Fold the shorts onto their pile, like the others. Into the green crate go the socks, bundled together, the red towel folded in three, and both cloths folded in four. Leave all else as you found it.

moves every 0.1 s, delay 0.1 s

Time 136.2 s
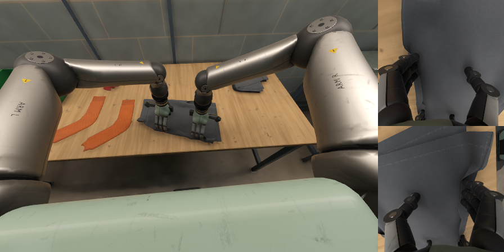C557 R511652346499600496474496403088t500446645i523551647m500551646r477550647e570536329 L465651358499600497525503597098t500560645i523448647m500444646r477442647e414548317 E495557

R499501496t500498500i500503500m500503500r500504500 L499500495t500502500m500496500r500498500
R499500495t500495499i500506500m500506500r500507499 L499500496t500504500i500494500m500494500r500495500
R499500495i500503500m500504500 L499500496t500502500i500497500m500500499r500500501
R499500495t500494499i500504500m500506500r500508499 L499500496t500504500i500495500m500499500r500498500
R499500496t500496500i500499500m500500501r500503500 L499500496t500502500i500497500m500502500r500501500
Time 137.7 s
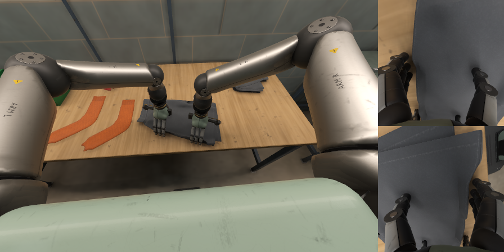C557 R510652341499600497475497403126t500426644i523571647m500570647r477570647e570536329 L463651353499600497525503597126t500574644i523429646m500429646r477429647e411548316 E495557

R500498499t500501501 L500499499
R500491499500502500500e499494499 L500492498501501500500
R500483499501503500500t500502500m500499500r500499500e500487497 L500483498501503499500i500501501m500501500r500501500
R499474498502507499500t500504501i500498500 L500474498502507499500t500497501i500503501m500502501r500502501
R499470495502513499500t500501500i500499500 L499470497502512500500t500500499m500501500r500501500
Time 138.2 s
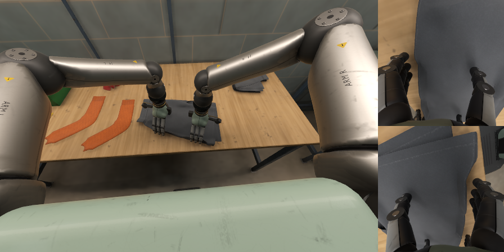C557 R510646341499600498472498404124t500428645i523570647m500570647r477570647e570532328 L463646353500600499528501596124t500571646i523429646m500430647r477430647e409545315 E495557

R498472492502516500500t500502500 L498472496501516500500t500498499i500501500e496478496
R497478490501516500500t500508502i500496501m500495501r500496501 L497478495500517500500t500492502i500504501m500505501r500505501e499477496
R495483489500515500500t500500499i500499500m500499500r500499500 L497483494499515500500t500500499i500501500m500501500r500501500e499480496
R495487488500514500500t500501499i500496500m500497500r500497500 L497486494499514500500t500499500i500504500m500503500r500503500e498488497
R495489488500513500500t500501498i500497499m500497499r500497499 L497489495500513500500t500499498m500503499r500503499e497492497
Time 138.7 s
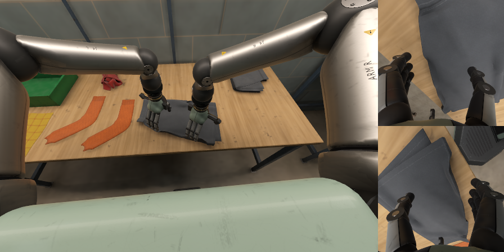C557 R508634337499600501446500416117t500433646i523567647m500567647r477568647e573526326 L462634351500600500554500584117t500567646i523433647m500433647r477433647e406534312 E495557

R495490488499513499500t500503499i500496499r500497499 L497490495500513500500t500497499i500503499m500504499r500503499
R494490488499513500500t500503500i500496500m500496500r500496500 L497490495500513500500i500504500m500504500r500504500
R494490487500513500500t500503500i500495500m500495500r500495500 L496490496500513500500t500497500i500504500m500505500r500505500
R494489487501515500500t500503500i500495500m500495500r500495500 L497490497500515500500t500497500i500505500m500505500r500505500
R493488488500516500500t500505500i500495500m500495500r500495500 L497488498500516500500t500495500i500504500m500505500r500505500
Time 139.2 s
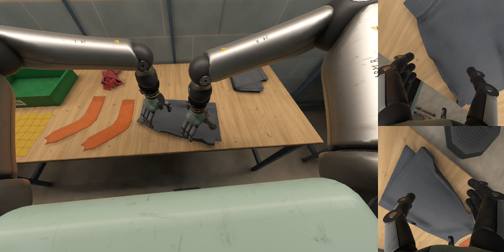C557 R505629331500600500426500433107t500436645i523560647m500561647r477561647e572524326 L460629349500600500574500567107t500564645i523439647m500440647r477439647e404529310 E495557

R492489488500517500500t500505500i500495500m500495500r500495500 L497488498499517500500t500497500i500504500m500505500r500505500
R491489488500518500500i500495500m500495500r500495500 L498489499499518500500t500496500i500505500m500505500r500505500
R491489487500518500500t500506500i500495500m500495500r500495500 L498489499500518500500t500494500m500505500r500505500
R491490488500518500500t500504500i500495500m500495500r500495500e491495500 L498489498500517500500t500495500i500505500m500505500r500505500
R489490488500518500500t500503500i500495500m500495500r500495500e489494500 L498489499500518500500t500496500i500505500m500505500r500505500
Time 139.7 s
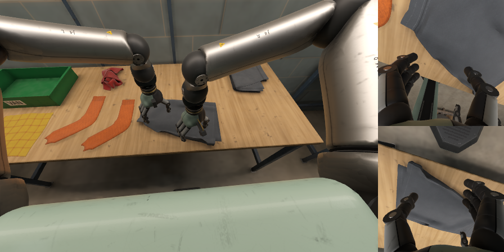C557 R501623324500600500408500461093t500443645i523553646m500553647r477554647e569523326 L459623349500600500592500539093t500558645i523446647m500447646r477447647e403524308 E495557

R489491488500517500500t500504500i500495500m500495500r500495500e487491498 L498491499500518500500t500496500i500505500m500505500r500505500
R489492488500518500500i500496500m500495500r500495500 L498492499500517500500i500505500m500504500r500505500
R489492488500517500500t500504500i500497500m500496500r500496500 L498492499500517500500t500496500i500505500m500504500r500504500
R491494491500513500500t500504500i500498500r500497500 L499494499500513500500t500496500
R494497494500508500500t500505500 L500496499500508500500t500495500
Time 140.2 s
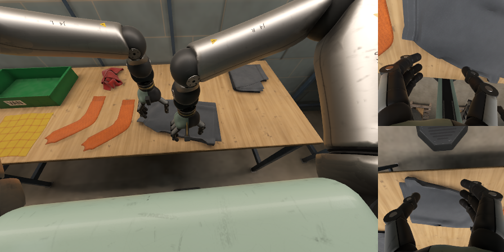C557 R495618319500600500400500492082t500447645i523547646m500547647r477547647e563519325 L458619349500600500600500507082t500553645i523453647m500453646r477454646e403520306 E495557

Rt500505500 L500498499t500495500
R500499498500501500500t500504500i500497500m500497500r500497500 Lt500496500i500503500m500503500r500503500
Rt500511500i500493500m500493500r500493500 Lt500490500i500506500m500506500r500506500
Rt500501500i500500501m500499500r500501500 Lt500499500i500499500m500499500r500499500
Rt500499500i500502500m500502500r500502500 Lm500498500r500498500
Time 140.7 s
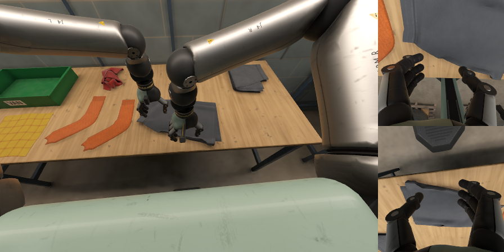C557 R493618318500600500400500498069t500455645i523542646m500542647r477542647e561519326 L458618349500600500600500503070t500545645i523458647m500458646r477457647e403519306 E495557

Li500497500m500497500 B505504500
B514510500
B525517500
B534523500
B541528501
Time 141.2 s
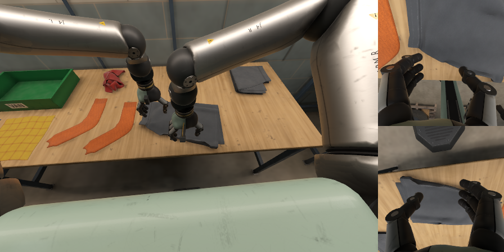C557 R493618319500600500400500497075t500453645i523545647m500545647r477545647e562519325 L457618350500600500600500503074t500547645i523455647m500455646r477455646e403519306 E495557

B545531501
B548533500
B549534500
B547533501
B544530501
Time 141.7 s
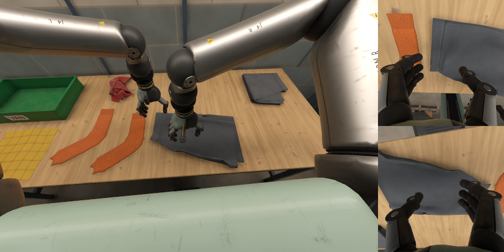C557 R493618318500600500400500497075t500453645i523545647m500545647r477545647e563519323 L458618349500600500600500503074t500547645i523455647m500455646r477455646e405519303 E495557

B538526500
B532522500
B522516500
B513509500
hold
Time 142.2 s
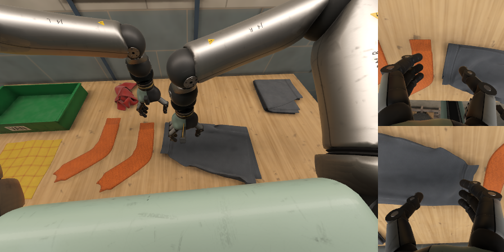C557 R494618317500600500400500497075t500453645i523545647m500545647r477545647e563519324 L458618348501600500600499503075t500547645i523455647m500455646r477455646e404519304 E495557

hold
hold
hold
hold
hold
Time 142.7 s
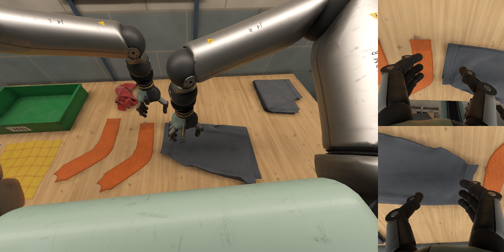C557 R493618318500600500400500497075t500453645i523545647m500545647r477545647e561519326 L458618349500600500600500503075t500547645i523455647m500455646r477455646e402519306 E495557

hold
hold
R496500498t500501500i500499500m500499500r500499500e494499500 L503500498t500499500i500501500m500501500r500501500
R491502499i500498500m500498500r500498500e487496499 L504502498t500495500i500502500m500503500r500503500
R484505500i500499500m500499500r500499500e481499500 L506505498t500499500i500501500m500502500r500502500
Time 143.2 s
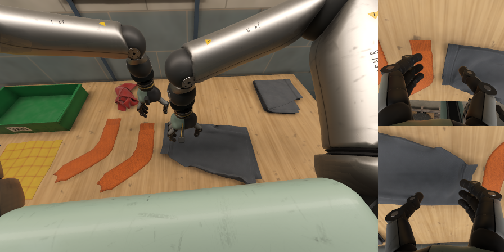C557 R492618318500600500400500497074t500453645i523545646m500545647r477545647e560519326 L458618349500600500600500503074t500547645i523455647m500455646r477455646e403519306 E495557

R478507500500501499500t500508499i500496500m500496500r500496500 L508506498500501499500t500496500i500504500m500504500r500504500
R477509499t500501500i500498500m500499500r500499500 L509508498t500496500i500502500m500502500r500502500
R477510499t500503500i500496500m500496500r500496500 L509509498500501499500t500487499i500507500m500507500r500507500
R477512499501501500500t500504500i500495500m500495500r500495500 L510511497500501499500t500498500i500502500m500503500r500502500
R478514499501501499500i500495500m500495500r500495500 L510513497501501499500t500498500i500505500m500505500r500505500
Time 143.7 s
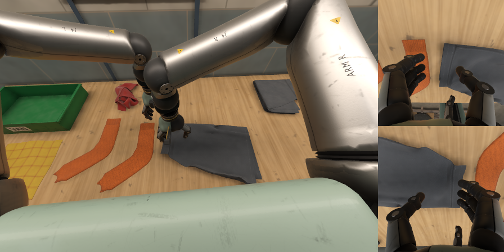C557 R480623318502600499400502499067t500457645i523541647m500541647r477541647e548521326 L463623348502600500600498502060t500538645i523460647m500461646r477461647e405522308 E495557

R478516499500501499500t500505500i500495500m500495500r500495500 L509516497500501499500t500497500i500502500m500501500r500502500
R478518499500501499500t500505500i500495500m500495500r500495500 L508518498500501499500t500489498i500505499m500505499r500505499
R482521500t500505500i500496500m500496500 L507521499500502499500t500499500i500501500m500501500r500501500
R487525500501501500500t500509499i500495500m500495500r500495500e480515498 L506524498500502499500t500499500i500503500m500503500r500503500
R492527500501501500500t500501500i500499500m500499500r500499500 L505526498501501499500t500502501
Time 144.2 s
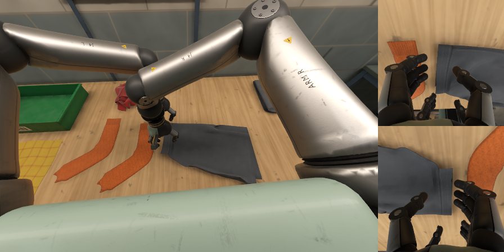C557 R469634317504600500400504500053t500464645i523534647m500534647r477534647e533528325 L467634348504600499600496499051t500534644i523464646m500465646r477465646e408528311 E495557

R497528499t500500501 L502528498501501499500
R500528499500501500500t500499500 L501529499
R501527499 L501527499i500501500
R501521499 L501520499
R501512499 L500512499
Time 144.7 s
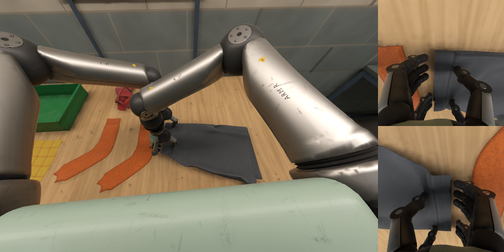C557 R467649317505600499400505502050t500466645i523533647m500533647r477533647e527538325 L468649347505600500600495498051t500535645i523466647m500466646r477467646e409538314 E495557

R501505499 L501505499
hold
hold
Rt500499500
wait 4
R501500499t500500501 L501500500
R501501499 L501501500t500500499
hold
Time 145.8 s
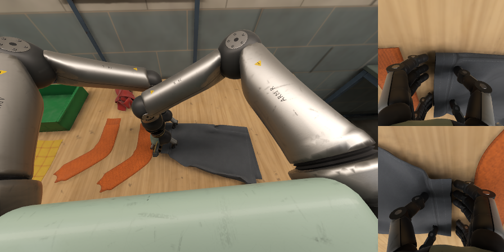C557 R467652318505600500400505502051t500465645i523533646m500533647r477533647e526541326 L468651348505600500600495498051t500535645i523466647m500466646r477467646e410540315 E495557

L501501499
hold
Ri500500501
Lt500501501
hold
Rt500500499 L501502499
hold
Lt500501501
hold
Ri500501500
Lt500502501
Rt500501500i500498500m500498500r500498500 Lt500499500i500502500m500501500r500501500
R502501499t500502500i500499500m500499500r500499500 L501502499t500498500i500501500
R503501499t500507499i500496499m500496499r500496499 L502502499t500493499i500504500m500503500r500503500
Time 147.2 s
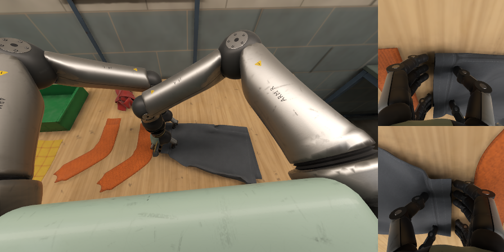C557 R467652318504600500400504502051t500465645i523533647m500533647r477533647e527541326 L468651348506600500600494498050t500534645i523467647m500466646r477467646e410540315 E495557

R504501499t500513498i500492499m500493499r500493499 L503502499t500498500i500503500
R504501499501500499500t500520495i500488498m500489498r500490498 Lt500497500i500505500m500505500r500505500
R504500499t500518495i500489498m500490498r500490498 L502502499500499500500t500498501i500504500m500505500
R503500500500500499500t500515496i500490499m500491499r500490499 L503502499t500497500i500502500m500501500r500501500
R503500500t500510497i500492499m500492499r500492499 L503502499500500500500t500491498i500504499m500504499r500504499
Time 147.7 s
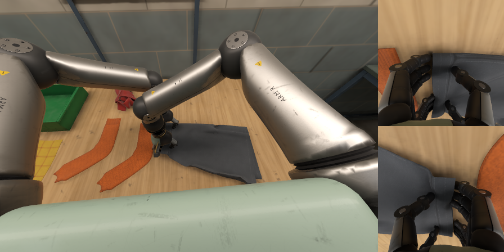C557 R468652317505600500400505502025t500481641i523523645m500523645r477524645e527541326 L469651348506600500600494498040t500529644i523472647m500471646r477471646e410541315 E495557

R503500499500500499500t500507499i500493500m500493500r500493500 Lt500484496i500508498m500507498r500508498
R503499499t500503501i500496500 L502501499500500500500t500482495i500510498m500509498r500510498
R503499499t500500501 L502501499t500485495i500509498m500508498r500509498
R503500499500500499500t500498502m500499500r500498500 L502501499500500500500t500489497i500508499m500508499r500508499
R503500499t500498502i500499501m500499501 L503500499t500491498i500507499m500507499r500507499
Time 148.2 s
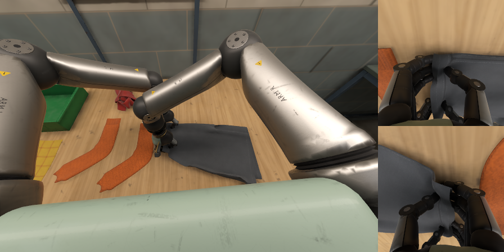C557 R469652317507600500400507502010t500489641i523515645m500516645r477516645e527541326 L470652348507600500600493498016t500514640i523481645m500480644r477480644e410541315 E495557

R504500499500500499500t500498502r500499501 L503500499500500499500i500506499
R504500500500500499500t500500501i500498500m500498500r500498500 L503500499t500493498i500506499m500505499r500505499
R504500500500500498500t500507498i500495499m500494499r500494499 L503500499500500499500t500494498i500505499m500505500r500505500
R504500499t500511496i500493498m500492498r500492498 L503500499500500498500t500494499i500505500m500505500
R503501499500500499500t500511496i500493498m500492498r500492498 L503500499t500493498m500506499r500504499
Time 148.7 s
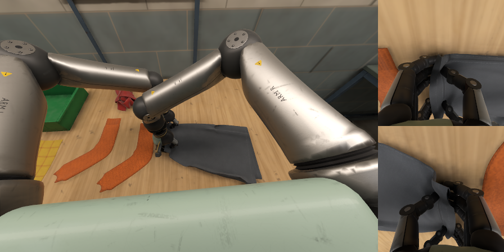C557 R471652318509600500400509502008t500489642i523513645m500515646r477515645e526540326 L472652348509600500600491498004t500507639i523489644m500486644r477487644e410542315 E495557

R503500499500500498500t500510496i500494498m500492497r500493498 L503500499500500499500i500504499m500506499r500504499
Rt500508497i500496499m500492498r500495499 L503500500500500499500t500492497i500505499m500507499r500505499
Rt500506498i500498500m500493498r500496499 Lt500493498i500504499r500504500
Rt500503499i500500501m500494499r500498500 Lt500495498m500506499r500503500
Rt500504499i500499500r500497500 Lt500493497i500504499m500507498r500504499
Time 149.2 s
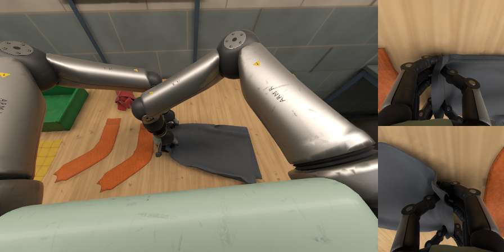C557 R472652318511599500401511502006t500491642i523509645m500514646r477511645e526540325 L472652348511599500599489498003t500507641i523491645m500486645r477490645e409542315 E495557

Rt500511495i500495498m500490497r500493498 Lt500491496i500505499m500509498r500505499
Rt500512495i500494498 Li500505498r500505498
R501501499t500512494i500494498m500489496r500493497 Lt500490495i500505498r500505498
Rt500512494 Li500505498m500509497r500505498
Rr500493497
hold
R502500499
R502496499500500502500 L502496499500500501500
R503490498500500503500e509491502 L503490499500500503500t500489495
R505482498500500505500 L506482500501500504500
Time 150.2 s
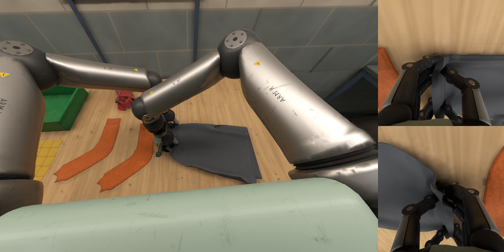C557 R472651318510599500401510502005t500491642i523506644m500514646r477509645e527540326 L473651347510599500599490498002t500507641i523493644m500487646r477492644e410541315 E495557

R507476498500500506500 L507475500501500506500m500510497
R508474498500500506500 L508473499500500507500i500504499e522479503
R509474498500500506500 L509474500500500506500
R510475499500500505500t500512494 L510475500500500505500i500504498r500504498
R510476498500500503500 L511475500500500504500i500504498m500511496
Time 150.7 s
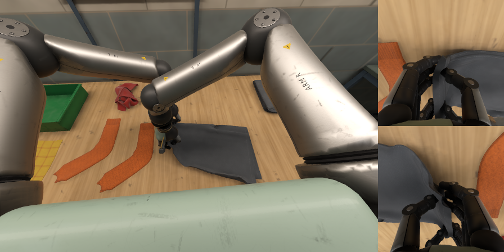C557 R475639317500600501400500502005t500492642i523505644m500514646r477509645e539532328 L475640347501600500600499498002t500506641i523494644m500486646r477492644e417532316 E495557

R512477498500500502500 L512475500500500503500
R514476498499500503500 L513475500500500503500
R515478498499500504500 L515476500501500504500
R516478498500500504500e528486496 L517476500501499504500
R517479498500500503500 L518478500500499504500e527484497
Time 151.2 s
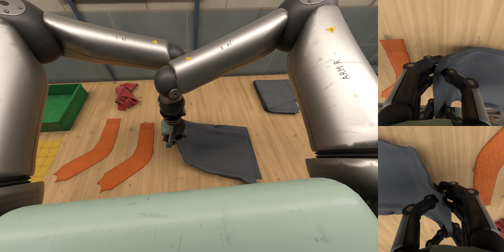C557 R481627318493600500400493502005t500492642i523505644m500514647r477509645e553525328 L482627347494600500600506498002t500506641i523495644m500486646r477492644e427525315 E495557

R516480498500500503500m500488496 L517479500500500504500e527489498
R513486498500501503500 L513484500500500503500e519497500
R508492498 L508490501500500502500t500490495e511504502
R503496499499500500500 L503495501e506502501
Le503500500
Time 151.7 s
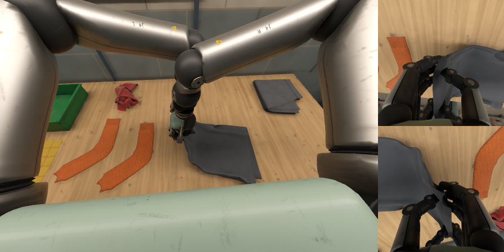C557 R488618318488599501401488502005t500492642i523505644m500514647r477509645e565519325 L489618347488599500599512498002t500506641i523495644m500486646r477492644e436520315 E495557

R499500498500500500500
hold
hold
hold
hold
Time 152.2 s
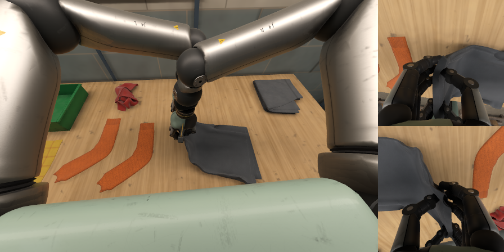C557 R489618318487599500401487502005t500492642i523505644m500514647r477509645e566519325 L490618347488599500599512498002t500506641i523495644m500486646r477492644e437520315 E495557

R501498498501500500500 L501497500500500500500
R503495498503500500500 L503494500499500501500e509495498
R506492498505501501500 L505491500498499501500e515491496
R508490497506501502500 L508489500497499501500e518491496
R508489497507501502500 L509488500497500502500e521492496
R508489498508501502500 L509487501497500502500e522492495
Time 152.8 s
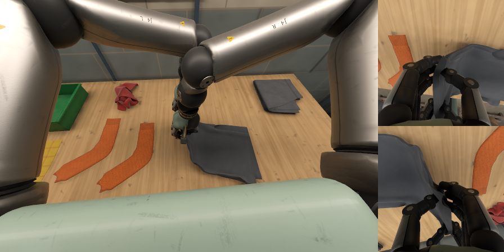C557 R491615317486599507401486502005t500492642i523505644m500514647r477509645e569516323 L492615347486599496599514498002t500505641i523495644m500486646r477492644e442517314 E495557

R508490499507501502500 L508488501496499502500e522494494
R507490499507502501500 L507488500497499501500e521494494
R506492498506502501500r500493498 L505491500498499501500r500504499e517494494
R503494498 L503493500e513495496
R500497499501500500500i500496499 L501496500499500500500
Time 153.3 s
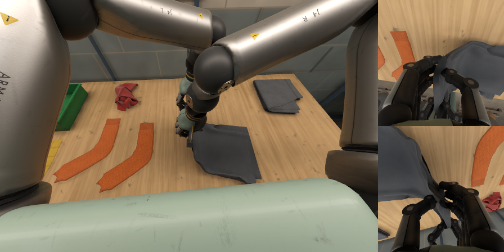C557 R495609318483596520402482502005t500492642i523505644m500514647r477509645e573512320 L496609347483598490599517498002t500505641i523495644m500486647r477493644e452512310 E495557

R499499499t500512494 L499498500r500504498
Li500504499
hold
hold
Lt500489495
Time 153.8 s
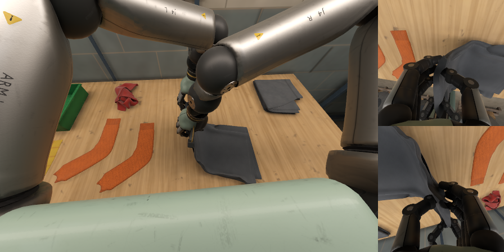C557 R496609318483596520402482502005t500492642i523505644m500514647r477508645e573511320 L497609347483598489599517498002t500506641i523495644m500486647r477493644e454512310 E495557

B499494500
B498482500
Lm500512496r500505499 B497469501
Rt500513494 B497457501
Li500504498r500505498 B496448500
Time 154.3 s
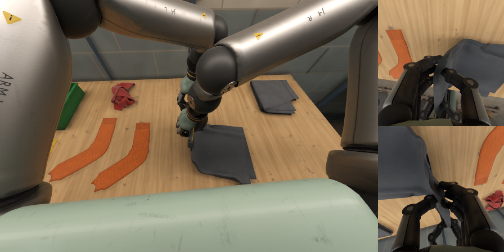C557 R497609318483596520402482502005t500492642i523505644m500514647r477508646e573511320 L497609347483598489599516498002t500505642i523495644m500486647r477493645e453512310 E495557

Ri500496498 Lt500489494i500505498m500513495 B495443500
Rm500487495r500493497 B494441501
B495443501
B495448501
Lr500505498 B496455501
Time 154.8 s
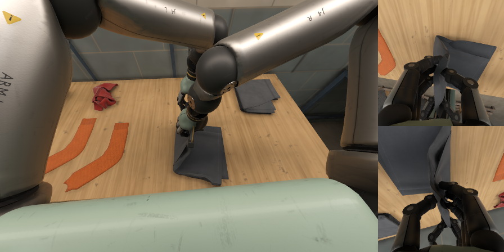C557 R496609318482596520402482502004t500492642i523504644m500514647r477508646e570511320 L496609347483598489598517498002t500505642i523496644m500486647r477494645e450512310 E495557

B497467500
B498480500
hold
Lt500488494
hold
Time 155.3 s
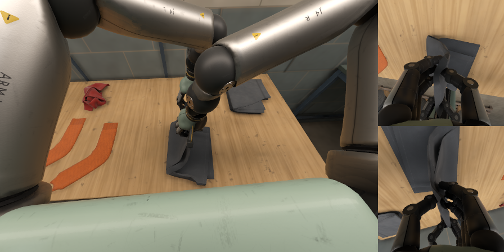C557 R495609318482596520402482502005t500492642i523504644m500514647r477508646e571511320 L496609347483598489598517498002t500505642i523496644m500486647r477494645e452512310 E495557

hold
hold
hold
hold
hold
